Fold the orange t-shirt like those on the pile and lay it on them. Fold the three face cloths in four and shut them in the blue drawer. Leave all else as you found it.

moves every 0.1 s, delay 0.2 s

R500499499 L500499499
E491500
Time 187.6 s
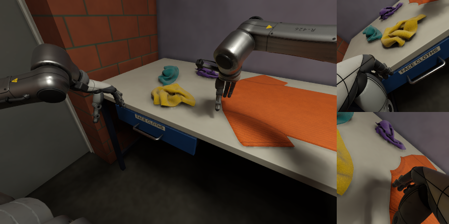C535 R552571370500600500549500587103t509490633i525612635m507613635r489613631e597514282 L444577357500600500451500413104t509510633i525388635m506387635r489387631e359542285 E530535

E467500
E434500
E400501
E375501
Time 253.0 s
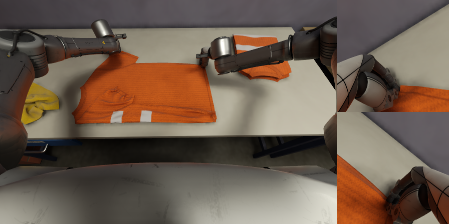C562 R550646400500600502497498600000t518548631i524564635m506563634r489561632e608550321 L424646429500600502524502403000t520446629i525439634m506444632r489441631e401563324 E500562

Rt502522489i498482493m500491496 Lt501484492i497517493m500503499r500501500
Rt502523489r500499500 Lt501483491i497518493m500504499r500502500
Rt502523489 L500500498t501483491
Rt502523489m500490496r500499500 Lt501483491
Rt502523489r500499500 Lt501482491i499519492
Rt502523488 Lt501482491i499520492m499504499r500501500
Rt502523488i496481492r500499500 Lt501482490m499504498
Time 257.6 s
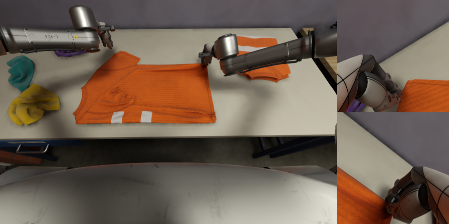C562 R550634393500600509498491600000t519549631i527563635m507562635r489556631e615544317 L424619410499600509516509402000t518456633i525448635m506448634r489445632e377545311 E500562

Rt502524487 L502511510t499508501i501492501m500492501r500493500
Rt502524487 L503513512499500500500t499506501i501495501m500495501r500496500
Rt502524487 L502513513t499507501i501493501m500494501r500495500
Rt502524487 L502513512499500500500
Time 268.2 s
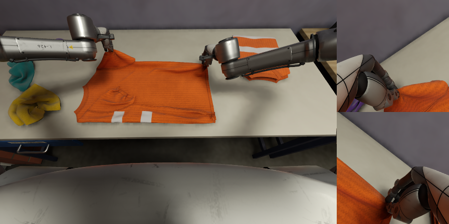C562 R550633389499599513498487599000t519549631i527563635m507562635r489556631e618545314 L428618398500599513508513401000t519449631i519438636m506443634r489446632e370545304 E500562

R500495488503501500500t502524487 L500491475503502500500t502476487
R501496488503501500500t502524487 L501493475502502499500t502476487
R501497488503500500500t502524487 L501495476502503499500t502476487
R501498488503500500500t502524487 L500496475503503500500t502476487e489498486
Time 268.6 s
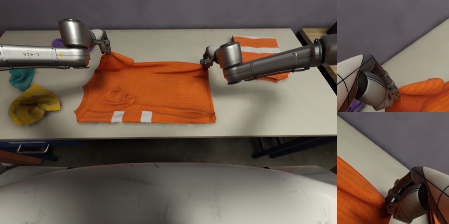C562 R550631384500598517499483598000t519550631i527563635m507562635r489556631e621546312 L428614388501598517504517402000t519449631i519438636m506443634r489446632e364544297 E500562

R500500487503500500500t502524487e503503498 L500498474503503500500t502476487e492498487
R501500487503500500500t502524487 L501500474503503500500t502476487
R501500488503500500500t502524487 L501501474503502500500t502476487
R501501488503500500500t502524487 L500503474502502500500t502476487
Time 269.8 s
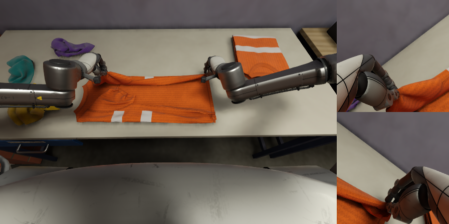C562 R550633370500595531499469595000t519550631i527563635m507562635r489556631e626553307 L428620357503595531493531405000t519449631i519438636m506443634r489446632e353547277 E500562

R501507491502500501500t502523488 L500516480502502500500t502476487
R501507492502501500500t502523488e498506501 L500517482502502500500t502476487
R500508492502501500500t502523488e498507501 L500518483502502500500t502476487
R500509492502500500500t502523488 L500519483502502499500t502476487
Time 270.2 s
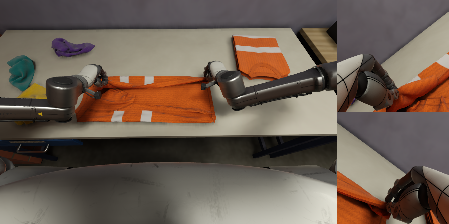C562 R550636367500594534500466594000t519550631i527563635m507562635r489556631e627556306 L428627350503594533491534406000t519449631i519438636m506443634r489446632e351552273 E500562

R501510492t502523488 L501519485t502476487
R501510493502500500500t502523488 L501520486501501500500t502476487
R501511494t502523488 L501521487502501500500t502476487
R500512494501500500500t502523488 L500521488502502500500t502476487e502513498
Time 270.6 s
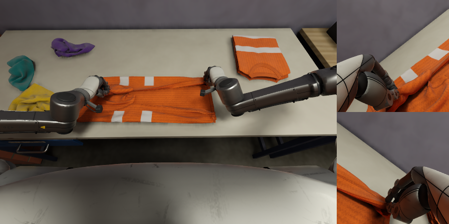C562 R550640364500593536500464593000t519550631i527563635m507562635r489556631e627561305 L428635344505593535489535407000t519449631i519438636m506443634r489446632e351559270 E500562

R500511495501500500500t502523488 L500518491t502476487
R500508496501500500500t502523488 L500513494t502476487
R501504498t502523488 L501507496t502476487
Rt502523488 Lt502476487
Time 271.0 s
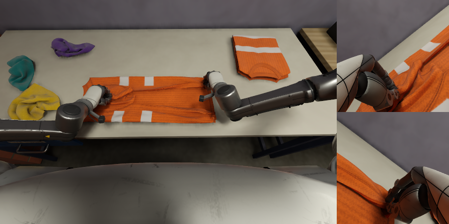C562 R550644363500593537500463593000t519550631i527563635m507562635r489556631e626565304 L428643341505593537488537408000t519449631i519438636m506443634r489446632e351563269 E500562

Rt502523488 Lt502476487
R500499499t502523488 L500499499t502476487
Rt502523488 Lt502476487
Rt502523488 Lt502476487
Rt502523488 Lt502476487
R500500499t502523488 Lt502476487
Rt502523488 Lt502476487
Rt502523488 Lt502476487
Rt502523488 Lt502476487
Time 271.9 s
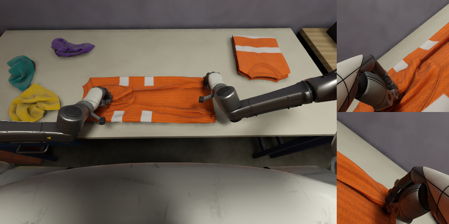C562 R550645363500593537500463593000t519550631i527563635m507562635r489556631e626566304 L428643340505593537488537408000t519449631i519438636m506443634r489446632e351564269 E500562

Rt502523488 Lt502476487
R501500499499500500500t502522489i495482493m499490496 Lt502478489
R501500499497500500500t500512495i496487496m499493497r500502500 L501499499497500501500t500488495i503517493m500503498r500498500
R501499499494500500500t499496501i498496499m499498499r500506500e498490505 L501499498494500501500t499504501i505507497m501498500r500493500
R500499498493500500500t498489503i500499500m499501500r500507500 L500499498493500501500t498513503i505500499m501494501r500492500
R500499498493500500500t498488503i500501500m500502500 L500499498494500501500i503502499m501495501
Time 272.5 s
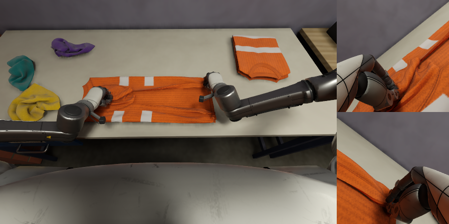C562 R550645362500594533500467594000t518548632i525563636m507562635r489559631e626564305 L428643340505594533487533406000t519449631i522437636m506442634r489444631e352563270 E500562

R501499498492500500500t498487502i500504500m500504500r500504500 L500498497494500501500t498514502i502496500m500493501r500494500
R501498498492500500500t499495501i500503500m500502500r500502500 L500498497494500501500t499505501i501497500m500497500r500497500
R500499498493500500500t499496500i500504500m500504500r500504500 L500499498493500501500t499504500i500495500m500496500r500495500
R500499498493500500500t500500499i500502500m500502500r500502500 L501498498493500501500t500500499i500498500m500499500r500498500
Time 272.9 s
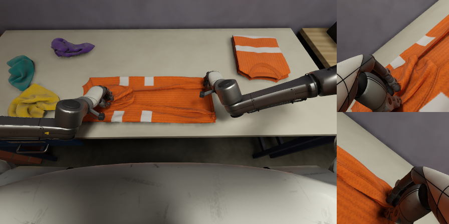C562 R550645361500598521500479598014t516534635i525565635m506565635r489565631e626559306 L428644339503597522487522403014t516465635i525436635m506435635r489435631e352560271 E500562

R500499498493500500500t500497499i500504500m500504500r500504500 L501498498493500501500t500503500i500496500m500496500r500495500
R500499498493500500500t500499500i500501500m500502500r500502500 L501499498494500501500t500502500i500498500m500498500r500498500
R501499498493500500500t499496500i500504500m500504500r500505500 L500499497494500501500t499505500i500495500m500495500r500495500
R501499498492500500500r500503500e495486507 L500499497493500501500t500502500i500498500m500498500r500498500
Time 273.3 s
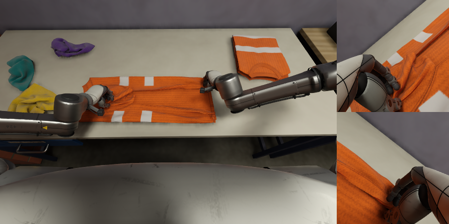C562 R550646360500599512500488599019t516533634i525568635m506568635r489569631e626556307 L428644338502599513487514402019t516467634i525432635m507432635r489431631e352557273 E500562

R501499498492500499500t499495500i500506500m500505500r500505500 L501499498493500501500t499505500i500495500m500495500r500495500
R500499497494500499500i500505500r500503500 L501499497494500501500m500497500
R500499493497500500500 L501499492497501501500
R500500488498500500500i500503500m500502500r500501500 L501499487498502501500m500499500
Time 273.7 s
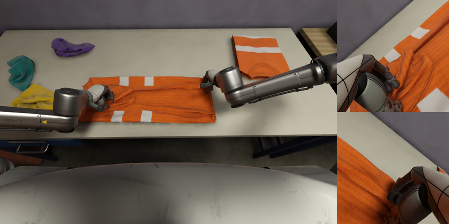C562 R550645359500600501500499600030t515528634i525574635m506574635r489574631e624551309 L428644336501600503486503401029t515472634i525427635m507427635r489426632e353554276 E500562

R500500483498500500500 L501499482498502500500r500499500
R500501481498500500500t500499500r500501500 L501499480498502500500t500501500i500499500m500499500e499495497
R500501481498500500500 L501500481498503500500e499495497
R501501484498500500500m500501500 L501499485498503501500t500501500m500499500r500499500
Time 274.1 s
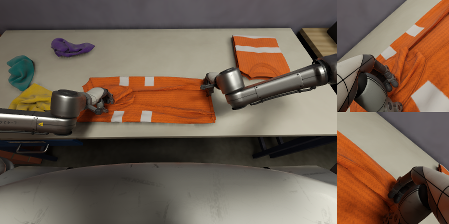C562 R550646353500600498500502600032t515527634i525577635m507575635r489575632e626551308 L428644330500600501484501401031t515473634i525426635m507426635r489425632e352552274 E500562

R501501486498500500500i500499500 L499500487497503501500
R501501488498500500500t500499500m500501501r500501500 L499499489497503500500t500501500i500499500
R501501490497500500500i500498500 L499499491498503500500
R501501493t500499500m500501501 L498499493498502500500t500501500m500499500r500499500
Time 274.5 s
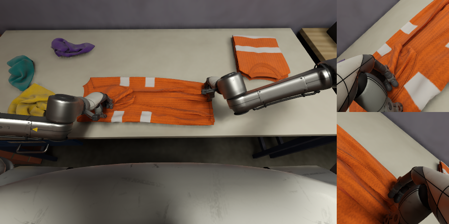C562 R550646347500600496500504600034t515527634i525577635m507576635r489576632e627552307 L428644324500600497479497402032t515473634i525425635m507425635r489424632e351550272 E500562

R501501496499499500500t500499500 L496499496499502500500
R503499498t500498500i500499500m500502500r500501500 L492496499500502500500t500501500i500499500m500498500r500499500
R505495499501498500500 L485492502t500501500m500499500
R506490501502498500500i499500500m500503500r500502500e504490497 L479488504501501500500t500502500i500498500m500499500r500499500
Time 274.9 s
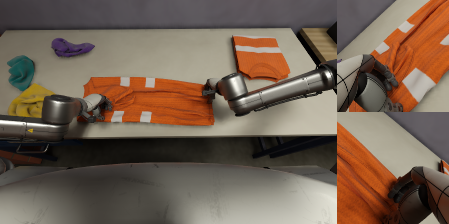C562 R551645346500600495499505600035t514525634i525577635m507576636r489576632e628551306 L426643323499600496476496403034t514474634i525424635m507424635r489423632e350548269 E500562

R508486503502498500500t500499500i500501500m500501500 L473484505502501500500
R510483505502498500500t500499500i500502500 L467482505502501500500t500502500m500499500r500498500
R511481505502497500500 L464480506502502499500i500499500m500499500
R512480506502497500500t500498500i500502500m500501500r500501500 L464480507t500502500i500499500m500498500
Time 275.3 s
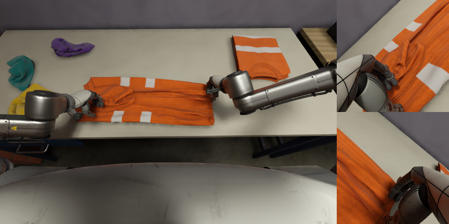C562 R554640347500600498496502600037t514524634i525577635m507579636r489578632e631546303 L414637325499600498475498403037t514476634i525422635m507423635r489422632e347537260 E500562

R513481507502498500500 L464482507501502500500t500501500
R514482507501497501500t500498500i500502500r500502500 L464483508501502500500t500502500i500498500m500498500r500499500
R515481509501496501500i500501500 L463483508501503500500
R518480511501496500500t500498500i500501500m500501500r500502500e507477488 L462483507500503500500t500502500i500498500m500498500r500498500
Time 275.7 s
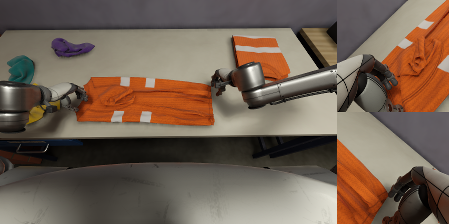C562 R559632351500600500491500600041t514522634i525579635m507579636r489579632e635539298 L399629329500600500471500404040t514477634i525421635m507421635r489421632e347526250 E500562

R520480513500497500500i500501500e505477489 L460483508500504500500m500499500
R520480513500497500500m500502500 L461485508m500499500
R516484511500497500500i500501500 L469488506501502501500
R512489507500498500500 L479491503500502501500
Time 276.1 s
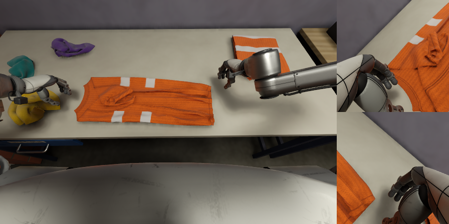C562 R568623357500600500485500599044t514521634i525581636m507581636r489581632e639531292 L380622333501600500466500406044t514479634i525419635m507419635r489419632e348519244 E500562

R506494503 L490495501
R502498500
hold
hold
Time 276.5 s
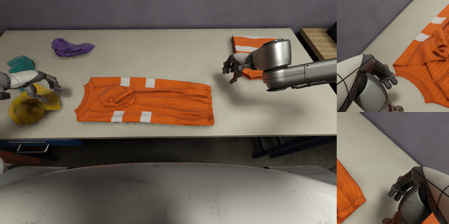C562 R570621358500600500484500599044t514521634i525581636m507582636r489581632e639528290 L376621334500600500465500406044t514479634i525419635m507419636r489419632e348518243 E500562

hold
R500499496500497500500 L510499502500503500500e500507503
R500499493500494500500 L522499506500506500500e500509510
R500500490500492500500 L535500511500508500500
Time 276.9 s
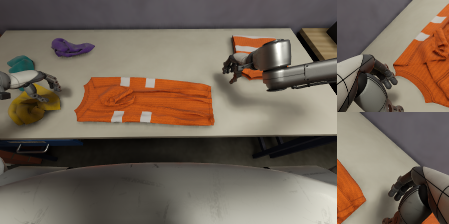C562 R570620357500600500481500598044t514521634i525581636m507582636r489581632e640527289 L379620335500600500462500407044t514479634i525419635m507419636r489419632e348517243 E500562

R500499489500490500500 L543498515501510500500
R499501487500488500500 L547499516500512500500
R498500487500488500500 L547499515500512500500
R498501487500488501500 L547499514500512500500
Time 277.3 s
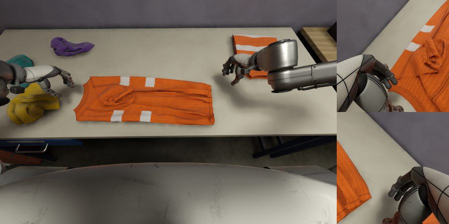C562 R569620353500600500466500594044t514521634i525581636m507582636r489581632e642526286 L397619341500600500448500414044t514479634i525419635m507419636r489419632e348521252 E500562

R497501487500488501500m500499500 L547499514500512500500
R497501486500488500500 L547499514501512500500
R497501487500488500500 L547499513501512500500
R496501487500488500500 L547499511500512499500
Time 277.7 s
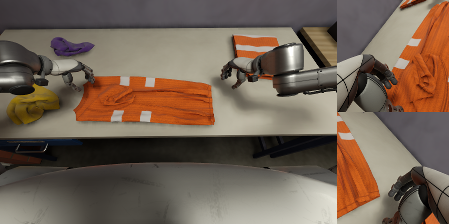C562 R567621347500600501450500586044t514521634i525581636m507581636r489581632e643525282 L417620348499600500434500425044t514479634i525419635m507419636r489419632e350527267 E500562

R496501487500488500500 L547499510500512499500e515505540
R496501487499489501500 L547499509500512500500e517504540
R496501487499489501500 L547498509501512500500
R495502487500488500500 L547499507501511500500
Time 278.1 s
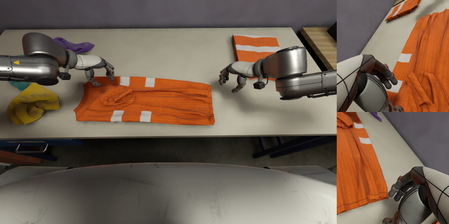C562 R566622343500600500437500578044t514521634i525581636m507581636r489581632e644524281 L434620352500600499423499437044t514479634i525419635m507419636r489419632e356530283 E500562

R495502486500488500500 L547499505500511500500
R494501487500489500500 L548499504500511499500
R494502487500489500500 L549499503500511499500
R494503486500489500500 L550500503501511500500e531504536
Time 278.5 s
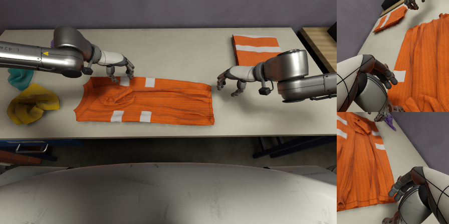C562 R564623338500600501424500566044t514521634i525581636m507581636r489581632e643523281 L455620354500600499413499451044t514479634i525419635m507419636r489419632e366533299 E500562

R493503486500490500500 L552501503501511500500e536504537
R492504486499490500500 L553502504500510499500e537505535
R491504485499490500500 L553503503500510499500e542507534
R490505485500490500500 L553505503501510500500e544505532
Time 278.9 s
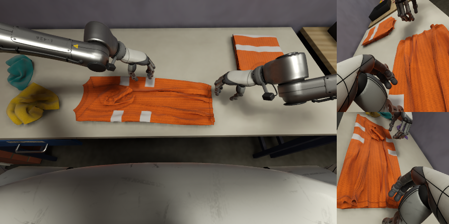C562 R560625331500600500414500551044t514521634i525581636m507581636r489581632e642521282 L480621357500600499406500467044t514479634i525419635m507419636r489419632e380535314 E500562

R490505485500490500500 L552505503501510500500e546506529
R490505486500490500500 L551505503501510499500e548505526
R490506486499490500500 L550505502500510499500
R489505487500489500500 L548505502500510499500
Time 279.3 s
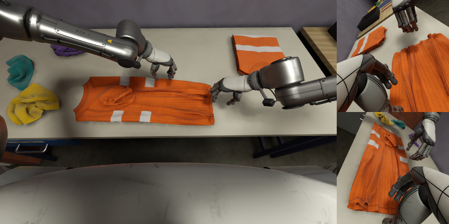C562 R556626325500600501407500538044t514521634i525581636m507581636r489581632e640521285 L503623358500600499402499482044t514479634i525419635m507419636r489419632e400536326 E500562

R489506488500489500500 L545506502501510499500
R489506489500490500500 L542506502501510500500
R490506490500490500500 L538506502501510500500
R491506490500491500500 L534506502501508499500
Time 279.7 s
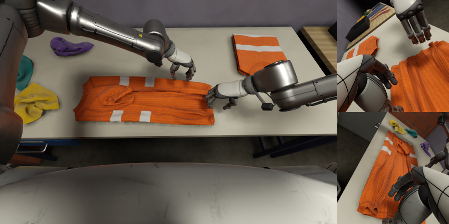C562 R552629321500600501403500524044t514521634i525581636m507581636r489581632e637521290 L520626359500600499400499495044t514479634i525419635m507419636r489419632e420538333 E500562

R491505491499494500500 L530507501501506499500
R491505492499496500500 L527507500501504499500e529514503
R491506493500497501500 L525508500500503499500e526512501
R492507494 L523509499500502499500
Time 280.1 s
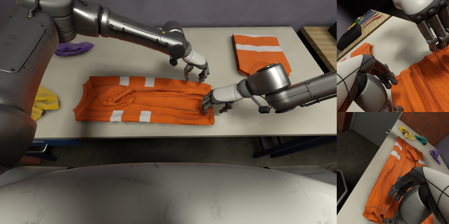C562 R548632318500600500401500514044t514521634i525581636m507581636r489581632e634522295 L534629360500600500400500506044t514479634i525419635m507419636r489419632e433544335 E500562

R492507494500499501500 L521509498
R492506495500498501500 L519509498501501499500
R492506495 L516510498501502499500
R493505496500499500500 L512508498
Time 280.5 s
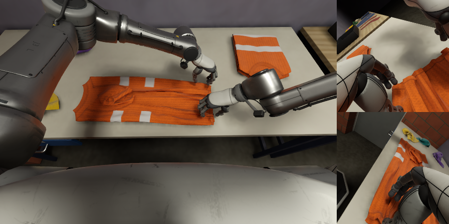C562 R545635316498600500401498512044t514521634i525581636m507581636r489581632e634528297 L544634360501600499400501508044t514479634i525419635m507419636r489419632e443549335 E500562

R495504497500499500500 L508505498
L503502499
hold
hold
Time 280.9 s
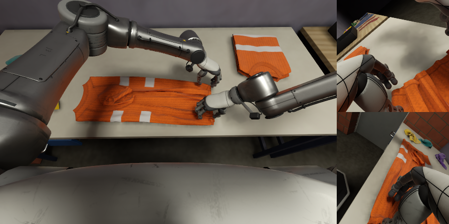C562 R543637315498600500401498510044t514521634i525581636m507581636r489581632e633531298 L548637360501600499400501509044t514479634i525419635m507419636r489419632e447553335 E500562

L499499498500501499500
hold
L499499499500500500500
hold
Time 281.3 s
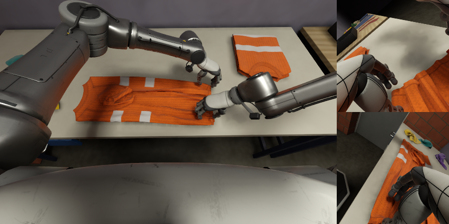C562 R543637315498600500401498510044t514521634i525581636m507581636r489581632e633531298 L548637360502600499401502510044t514479634i525419635m507419636r489419632e447554335 E500562

hold
R498499499 L499498498
L498498498
hold
hold
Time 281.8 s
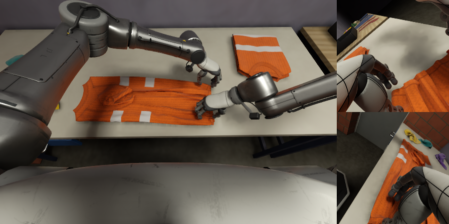C562 R543637315498600500401498510044t514521634i525581636m507581636r489581632e633531298 L548637360502600499401502510044t514479634i525419635m507419636r489419632e447553335 E500562

hold
R499501499 L499501498
R499503499 L500503498
R499505499 L500505498
R499507500 L500506497
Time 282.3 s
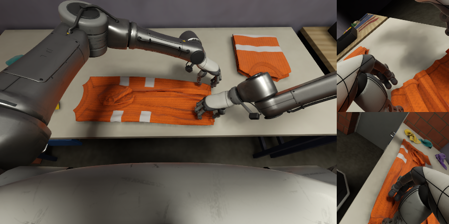C562 R543638315498600500401498510044t514521634i525581636m507581636r489581632e633532298 L548638360502600499401502510044t514479634i525419635m507419636r489419632e447554335 E500562

R500508500 L500507497
R500507499 L500507497
R500507499 L500507497e505504499
R500507500 L500507497
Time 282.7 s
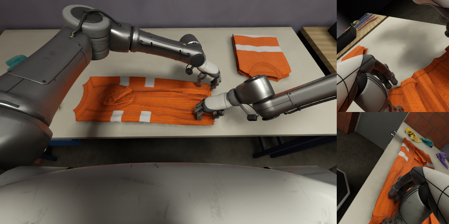C562 R543642315498600500401498510044t514521634i525581636m507581636r489581632e633535298 L548641359502600499401502510044t514479634i525419635m507419636r489419632e448556334 E500562

R499507500 L500507498
R499507500 L500507497
R500506499 L499505497
R500504499 L499503498
